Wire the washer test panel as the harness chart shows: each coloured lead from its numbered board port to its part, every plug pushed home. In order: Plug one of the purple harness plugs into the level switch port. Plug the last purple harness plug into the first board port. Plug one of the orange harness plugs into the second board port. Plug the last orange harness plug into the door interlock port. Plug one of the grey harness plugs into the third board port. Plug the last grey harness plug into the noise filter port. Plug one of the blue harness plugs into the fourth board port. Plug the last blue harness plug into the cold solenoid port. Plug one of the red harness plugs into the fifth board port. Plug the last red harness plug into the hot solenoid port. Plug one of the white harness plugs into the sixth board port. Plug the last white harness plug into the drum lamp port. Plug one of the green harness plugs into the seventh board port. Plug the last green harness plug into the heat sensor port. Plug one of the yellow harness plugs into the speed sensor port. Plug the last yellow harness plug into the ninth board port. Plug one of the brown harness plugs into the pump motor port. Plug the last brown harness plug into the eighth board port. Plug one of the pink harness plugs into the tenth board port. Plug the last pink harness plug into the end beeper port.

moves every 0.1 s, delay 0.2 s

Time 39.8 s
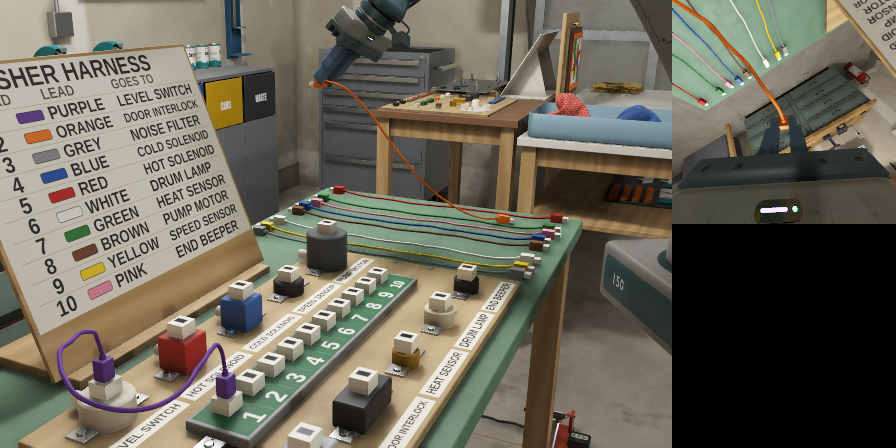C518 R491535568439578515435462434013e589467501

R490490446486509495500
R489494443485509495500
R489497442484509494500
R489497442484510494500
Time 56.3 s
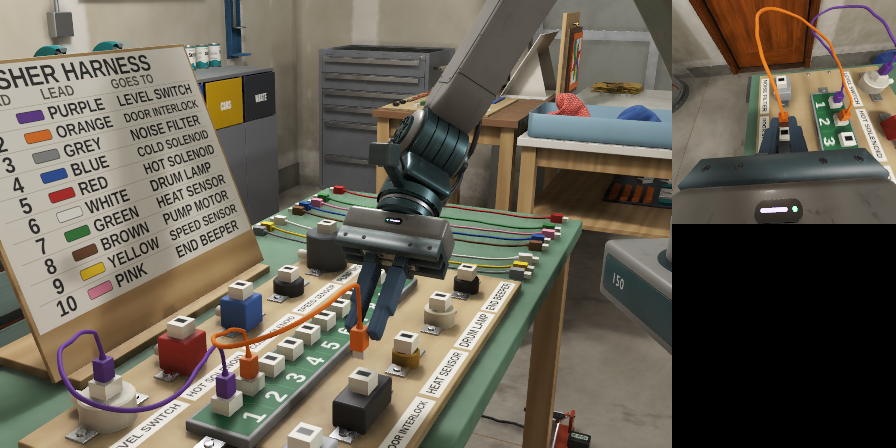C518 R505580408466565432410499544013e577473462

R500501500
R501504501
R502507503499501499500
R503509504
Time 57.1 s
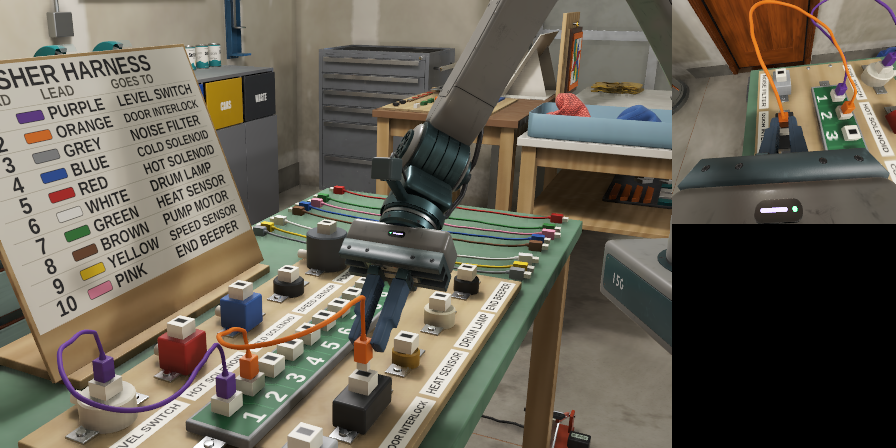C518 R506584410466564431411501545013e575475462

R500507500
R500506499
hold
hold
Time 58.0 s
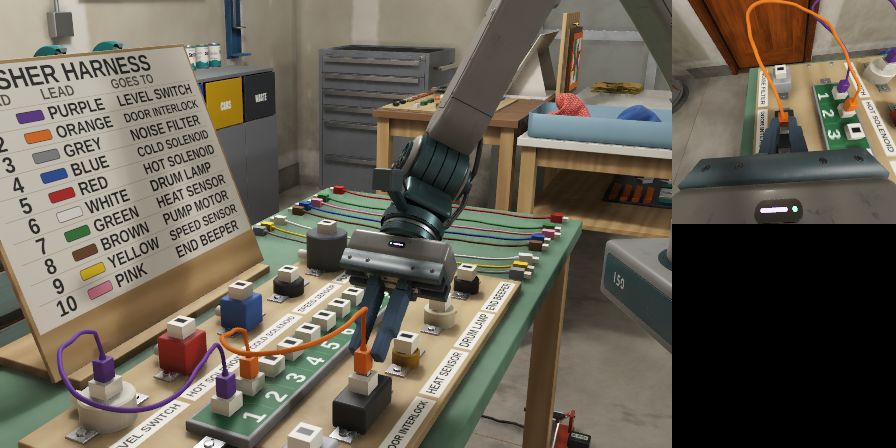C518 R506587409466564431410500545013e573476461

hold
hold
R499506499
R500501500501500499500
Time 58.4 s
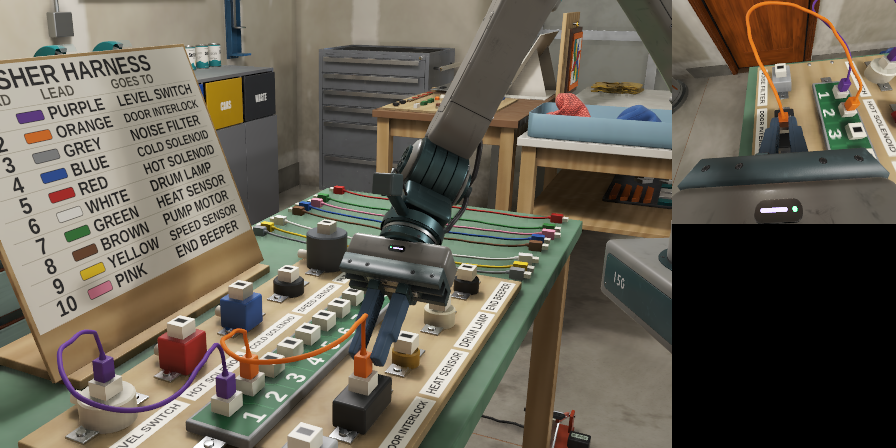C518 R506587409466563431410500544013e572477461

R500499500
R500497500
hold
hold
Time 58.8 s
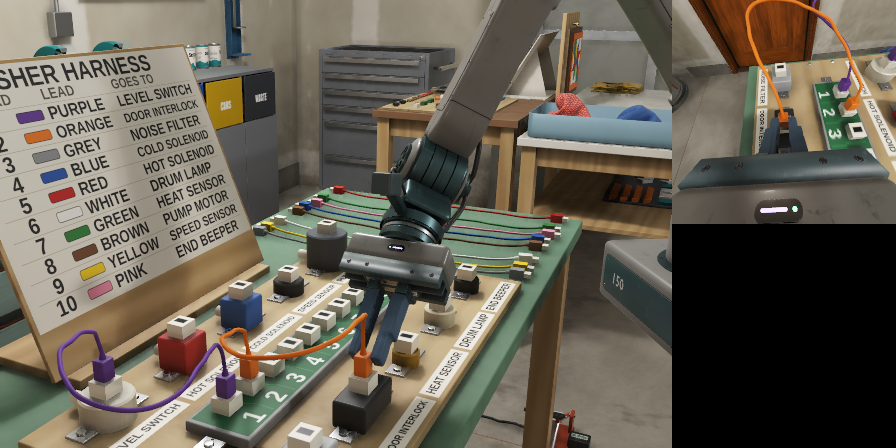C518 R506587409466565431410501544013e573476462

hold
R500502500
R499506499
R499507499500500500500
hold
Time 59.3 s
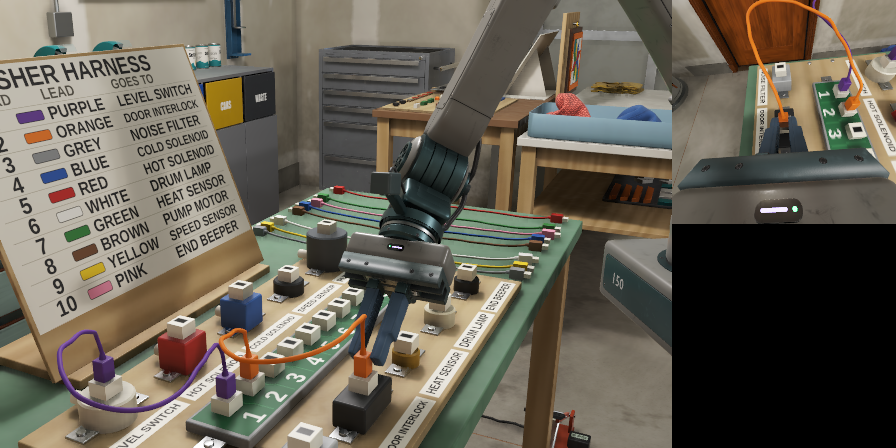C518 R506587409466564431410500544013e573476462

R500504499
R500502500
hold
R500502500500500500513
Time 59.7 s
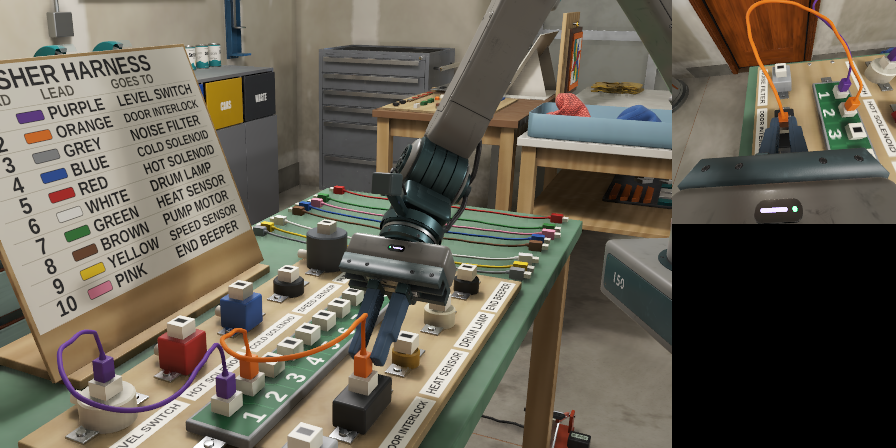C518 R506587409466564431410500544013e573476462

hold
hold
hold
R501499501
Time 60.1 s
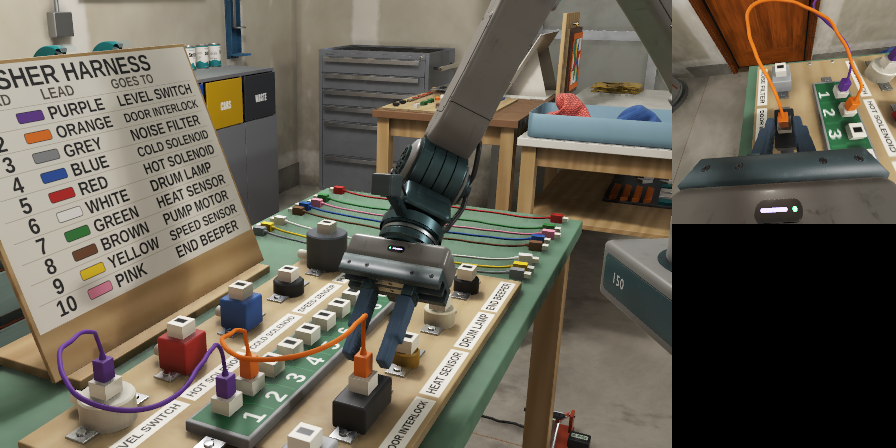C518 R506588409466564431410500544026e573477462

R501498502
R502495504
R503489507
R505484510
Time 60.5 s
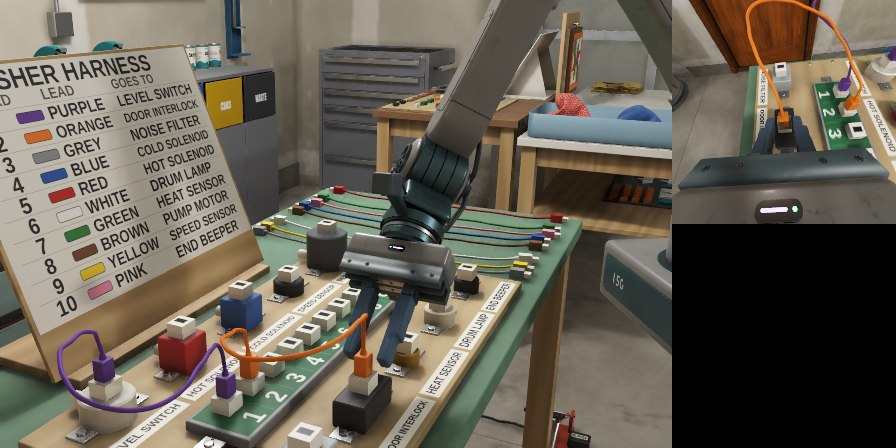C518 R506587410466564431410500544026e574476462

R506478514
R506473518501499500500
R506468522503498501500
R504465525505496502497
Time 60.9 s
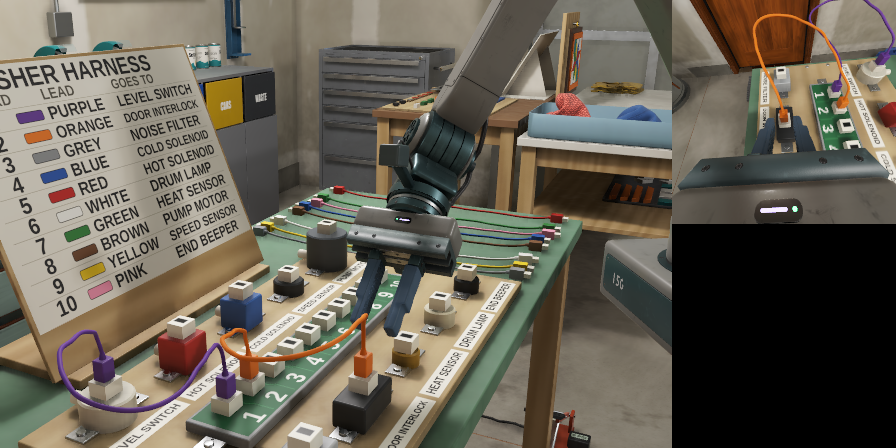C518 R509578416466565431410500544026e581470466

R500464528507494503500
R495466531509492503500
R492471534512490504500
R489476537514489504500
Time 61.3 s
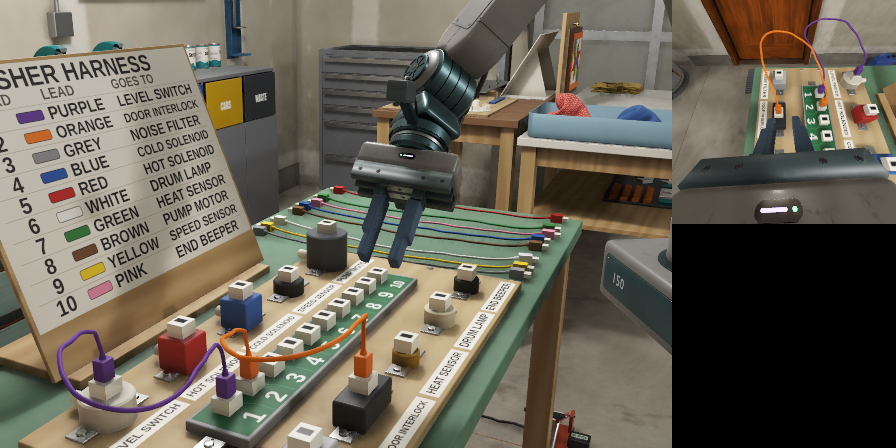C518 R509563428469570435407492536023e592463471

R487483541514488505500
R485489544514488505500
R485496547515489505500
R485501548515489505500
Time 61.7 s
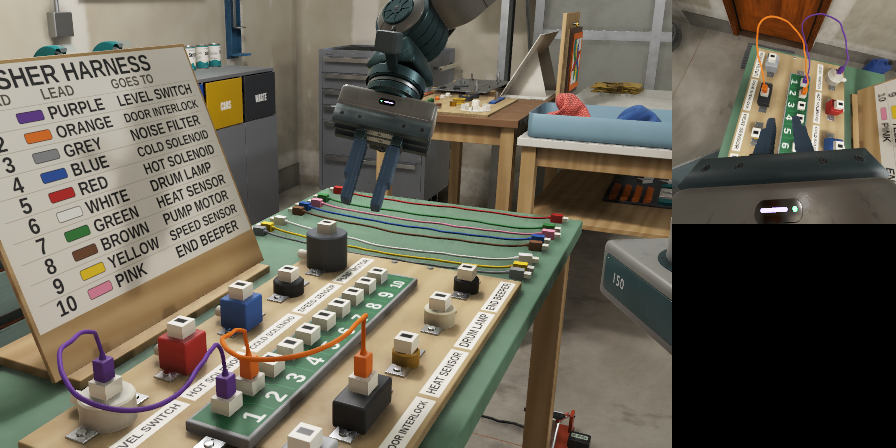C518 R504555445473580446404480517023e594462474

R484503548515488505500
R483503549515488505500
R484503549514488505500
R484503550514489505500
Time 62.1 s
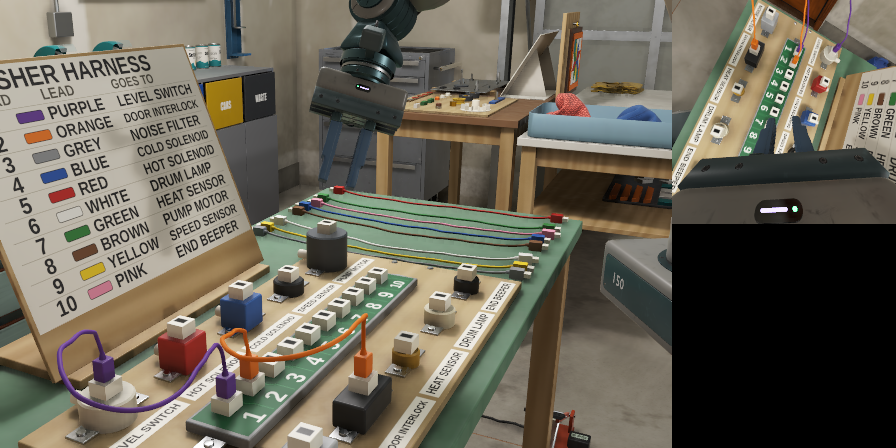C518 R497556465475588460404471495023e589464476

R484503550515489505500e486508503
R484503549515488505500
R484504549515488506500
R483506550515489506500
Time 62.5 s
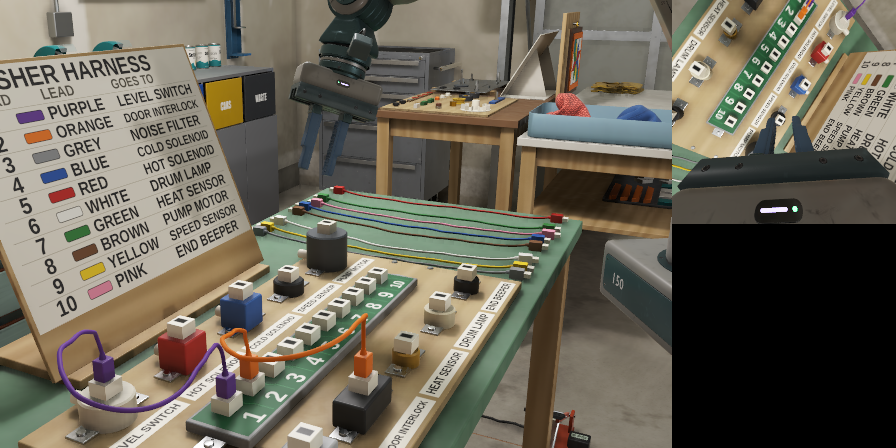C518 R490557486474593475409468472023e583468478

R484510548515489505500
R484514546515489505500
R485518546515489505500
R485521545515489506500
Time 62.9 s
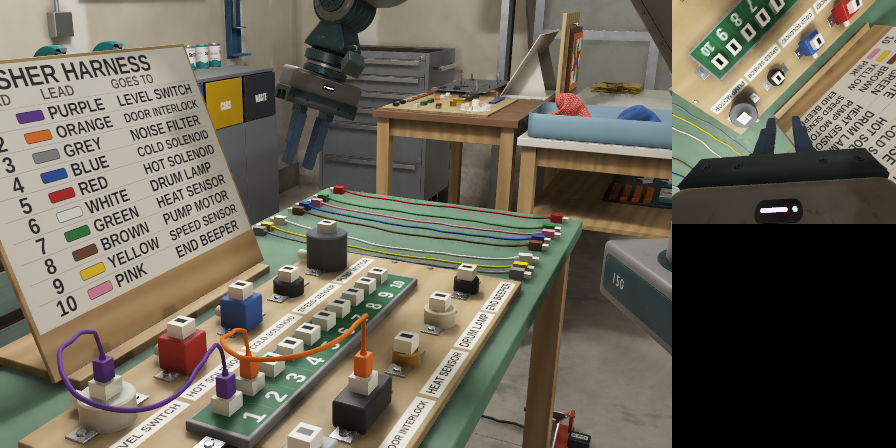C518 R483561507470595491418469451023e576472482

R486523544514489506500
R486525544514488505500
R486525544515488505500
R485526543515489506500
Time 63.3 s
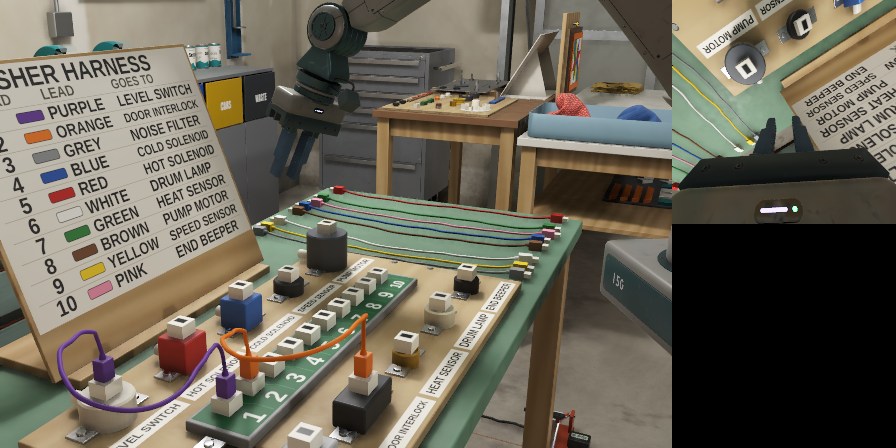C518 R478569524464593503429474434023e571476487

R486525543515489506500
R486525542515489506500
R487522540514490505500
R488520535512491504500
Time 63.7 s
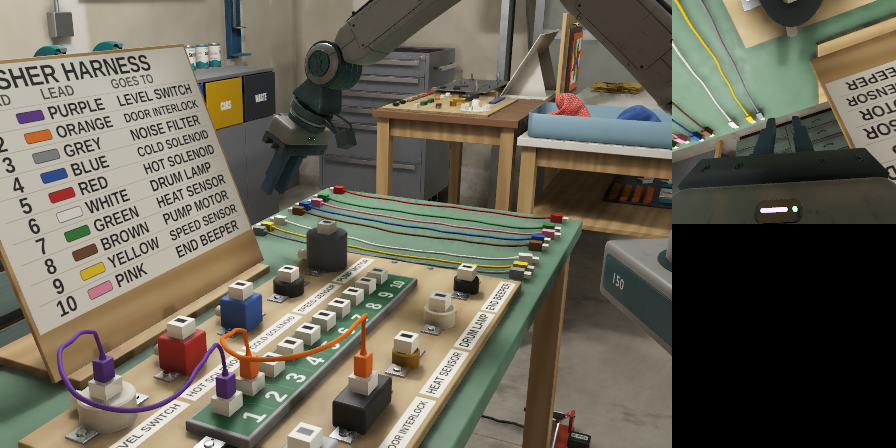C518 R470581544454587517445487417023e564485498

R490516529510492504500
R492513523508494504500
R495508515505496503500
R497505508503498501500
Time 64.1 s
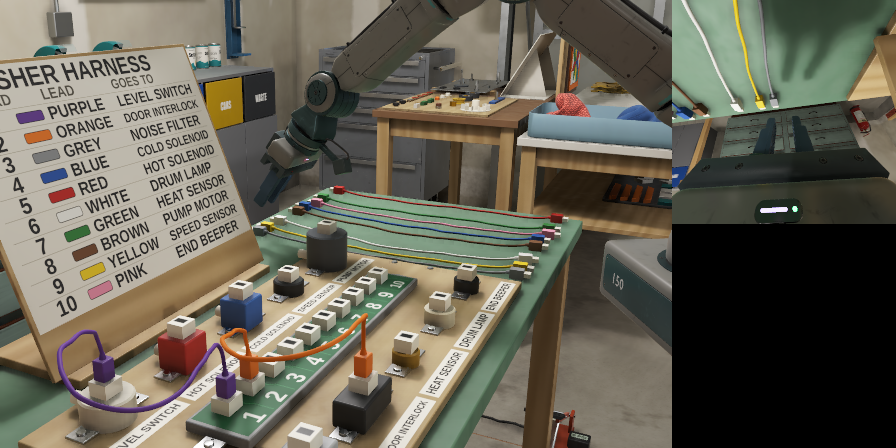C518 R466589557447581524456498410023e561492507

R499502504502499500500
hold
R500500500
hold
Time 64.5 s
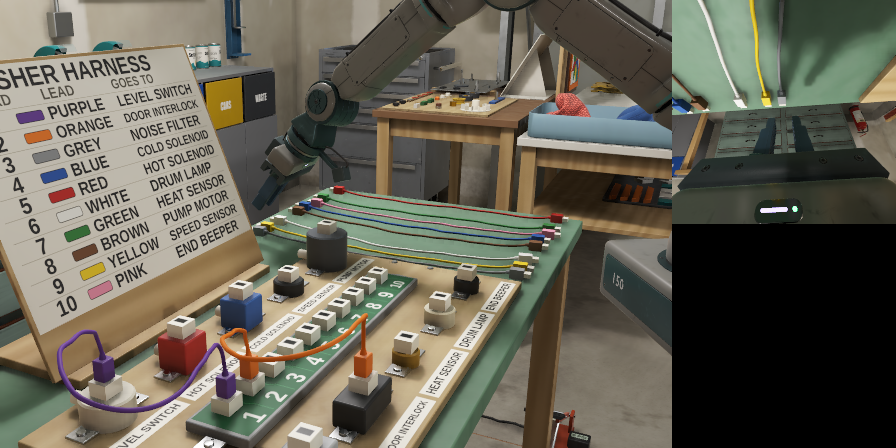C518 R465590560446580525458500409023e560493509

hold
R500502500500500502500
R499504500502500504500
R498509501504501508500
R496513501504501510500
